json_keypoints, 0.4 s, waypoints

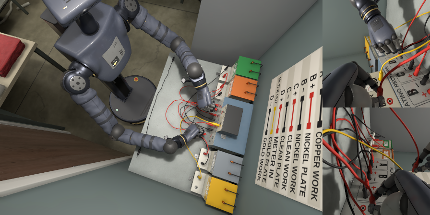R 700 -114 87, 78 26 -57, -17 96 21, 1, tips 15 37 125, 16 59 126, 7 45 62, -10 43 56, -21 42 51. L 679 9 208, 80 14 -58, -17 99 0, 0, tips 15 -37 124, 15 -60 126, 7 -45 62, -10 -43 56, -22 -41 51. Base. Camera 573 -275 975, -17 20 -97, 88 48 -5
{"right": {"points": [605.8, -145.2, 155.3, 701.5, -123.7, 85.3, 697.9, -103.8, 89.6], "thumb": [15.2, 36.5, 124.9], "index": [15.6, 58.8, 125.8], "middle": [6.6, 45.5, 62.1], "ring": [-10.0, 43.2, 55.8], "little": [-21.5, 41.6, 51.0]}, "left": {"points": [582.8, -8.1, 277.9, 677.2, 18.5, 207.9, 680.6, -1.4, 207.9], "thumb": [15.4, -37.4, 124.5], "index": [15.5, -59.7, 126.0], "middle": [6.8, -45.3, 62.1], "ring": [-10.5, -42.8, 56.0], "little": [-21.9, -41.4, 51.0]}, "base": [0.0, 0.0, 0.000]}

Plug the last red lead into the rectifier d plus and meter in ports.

{"right": {"points": [617.6, -138.8, 130.0, 712.2, -116.2, 59.0, 708.6, -97.0, 63.1], "thumb": [16.6, 50.7, 120.3], "index": [17.6, 44.8, 120.8], "middle": [6.6, 45.5, 62.0], "ring": [-10.2, 43.5, 55.5], "little": [-21.0, 41.6, 51.0]}, "left": {"points": [596.7, -2.3, 253.6, 689.8, 22.1, 181.3, 692.9, 1.8, 181.3], "thumb": [17.1, -50.9, 120.0], "index": [17.6, -46.1, 121.5], "middle": [6.8, -45.3, 61.9], "ring": [-10.7, -43.2, 55.7], "little": [-21.5, -41.4, 51.0]}}
